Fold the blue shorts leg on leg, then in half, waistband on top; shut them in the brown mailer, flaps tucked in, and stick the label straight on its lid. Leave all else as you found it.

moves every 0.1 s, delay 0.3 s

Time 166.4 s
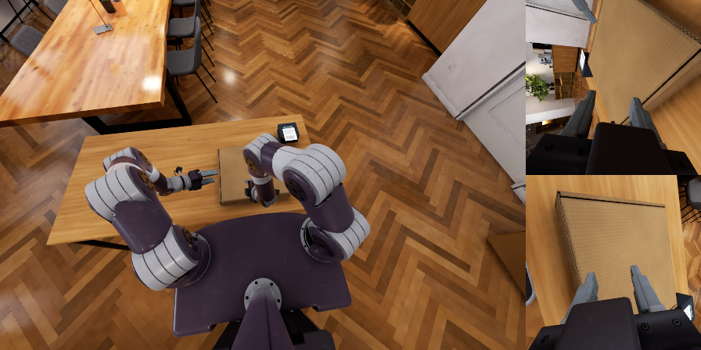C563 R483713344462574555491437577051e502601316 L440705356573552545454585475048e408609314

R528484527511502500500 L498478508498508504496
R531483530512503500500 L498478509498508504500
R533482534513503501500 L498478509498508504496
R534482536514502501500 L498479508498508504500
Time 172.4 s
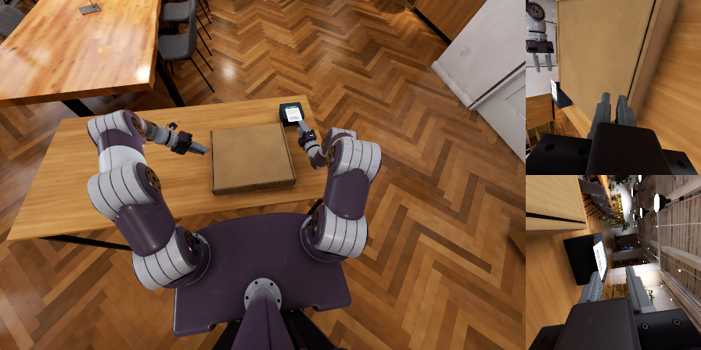C563 R548683413473503596499400503034e558616334 L435676370570571509430570491012e416586320

R498510510501500501500
R498510510501501501496
R498510511
R498509511500500500500
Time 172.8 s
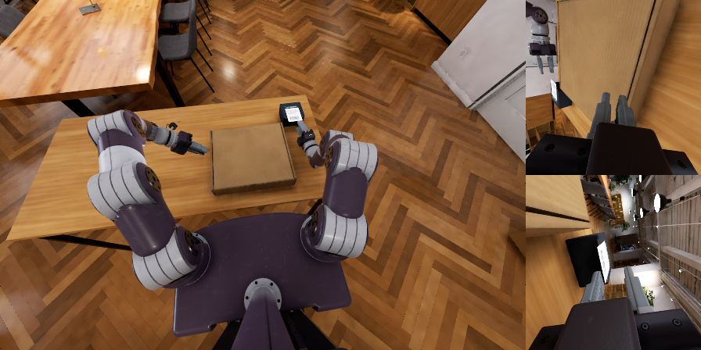C563 R547687417473502596500400502033e557622335 L435676370570571509430570491012e416586320

R498507511
R498506510
R498503510
R498501510
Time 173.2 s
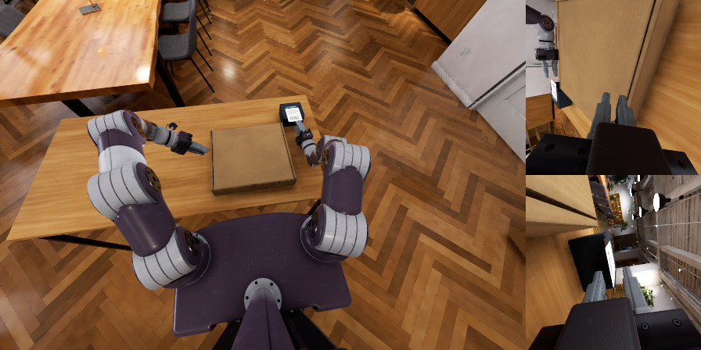C563 R547691422473502596500400502029e556627335 L435676370570571509430570491012e416586320

R497500510
R497500510
R497500510
R497499510
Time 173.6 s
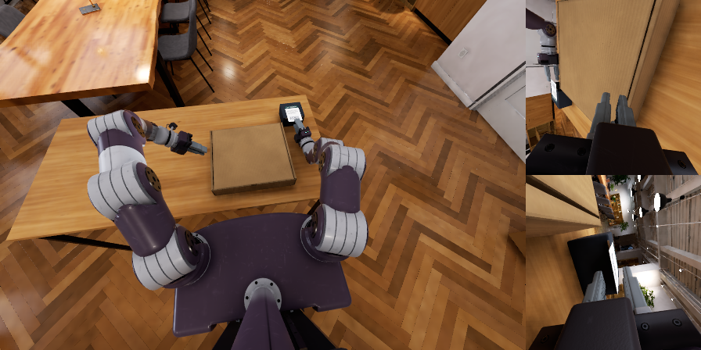C563 R546693427473502596500400502029e554632336 L435676370570571509430570491012e416586320

R497500508
R497499507
R498499505
R499500503
